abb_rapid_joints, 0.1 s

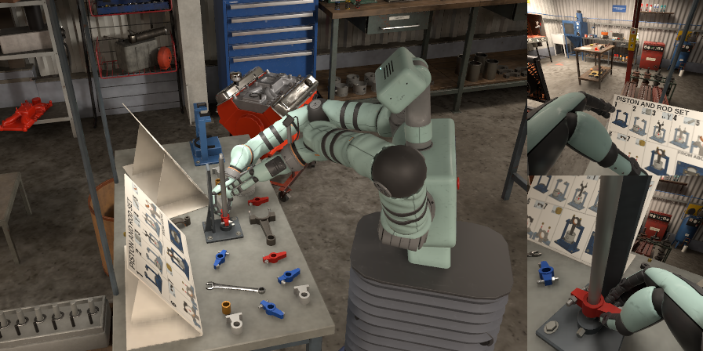R joints 86 42 -101 59 -24 35 135, 623 -79 55, -26 49 -84, 84 54 5, 10, tips 13 28 104, 20 51 105, 5 49 105. L joints 12 141 29 138 -117 78 -40, 431 231 404, 66 -33 -67, -42 -91 3, 81, tips 13 10 103, 18 -89 104, 3 -90 105. Torso joints 217. Base. Camera 89 1233 1074, 24 -81 -53, -96 -28 -2
T_ROB_R: MoveAbsJ [86.3,41.8,-100.9,59.3,-24.4,34.8,135.1], vmax, fine, tool0;
T_ROB_R: g_MoveTo 9.5;
T_ROB_R: Set_thumb [12.9,27.8,104.1];
T_ROB_R: Set_index [19.6,50.8,104.9];
T_ROB_R: Set_middle [5.3,49.2,105.5];
T_ROB_L: MoveAbsJ [12.3,140.6,29.2,138.1,-117.4,77.8,-40.4], vmax, fine, tool0;
T_ROB_L: g_MoveTo 80.6;
T_ROB_L: Set_thumb [12.7,10.3,103.3];
T_ROB_L: Set_index [17.8,-89.0,104.3];
T_ROB_L: Set_middle [3.4,-89.5,105.3];
Set_torso [217.4];
Set_base [0.0,0.0,0.0];

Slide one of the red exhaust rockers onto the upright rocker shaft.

T_ROB_R: MoveAbsJ [84.6,40.5,-100.2,57.4,-24.3,34.8,133.6], vmax, fine, tool0;
T_ROB_R: g_MoveTo 0.0;
T_ROB_R: Set_thumb [14.4,37.8,101.2];
T_ROB_R: Set_index [19.1,46.3,103.4];
T_ROB_R: Set_middle [5.3,45.2,103.5];
